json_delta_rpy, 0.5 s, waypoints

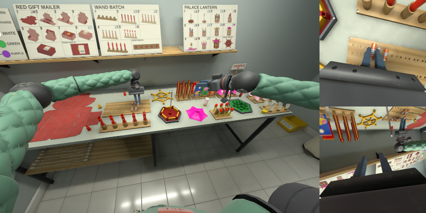R 650 -331 302, 78 46 -42, -51 86 0, 36. L 798 57 82, -37 -1 -93, 2 100 -2, 12. Base. Camera 146 -17 613, 74 -11 -67, -15 -99 0

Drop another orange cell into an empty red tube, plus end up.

{"right": {"position": {"x": -0.5, "y": 1.2, "z": 0.9}, "rotation": {"roll": -0.1, "pitch": 0.0, "yaw": 0.0}}, "left": {"position": {"x": -91.7, "y": 59.7, "z": 61.6}, "rotation": {"roll": -7.6, "pitch": -33.5, "yaw": -13.2}, "grip": 0.00}, "base": {"forward": 0.1, "left": -0.1, "turn_left": -0.1}}
